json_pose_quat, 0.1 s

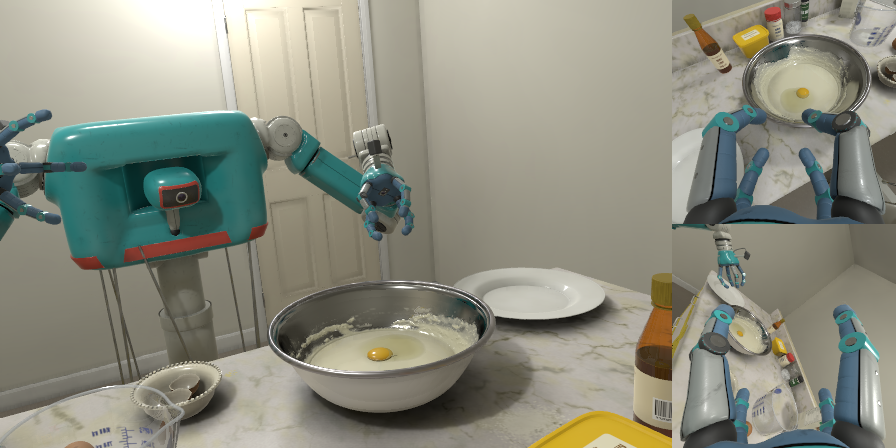R 412 -179 352, 48 87 -7, 88 -47 10, 126, tips 0 -73 123, 72 0 123, 0 72 123, -72 0 123. L 460 331 188, 75 -28 -60, 5 -88 48, 55, tips 0 34 123, 34 0 123, 0 -34 123, -34 0 123. Camera 1242 -89 393, -90 37 -22, 39 91 -10
{"right": {"position": [0.412, -0.179, 0.352], "rotation": [0.318, -0.611, -0.402, -0.603], "gripper": 0.126, "thumb": [0.000, -0.073, 0.123], "index": [0.072, 0.000, 0.123], "middle": [0.000, 0.072, 0.123], "ring": [-0.072, 0.000, 0.123]}, "left": {"position": [0.460, 0.331, 0.188], "rotation": [0.215, 0.886, 0.124, 0.393], "gripper": 0.055, "thumb": [0.000, 0.034, 0.123], "index": [0.034, 0.000, 0.123], "middle": [0.000, -0.034, 0.123], "ring": [-0.034, 0.000, 0.123]}}

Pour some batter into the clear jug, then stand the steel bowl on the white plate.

{"right": {"rotation": [0.318, -0.610, -0.403, -0.604]}, "left": {"position": [0.459, 0.308, 0.175], "rotation": [0.214, 0.892, 0.184, 0.353]}}
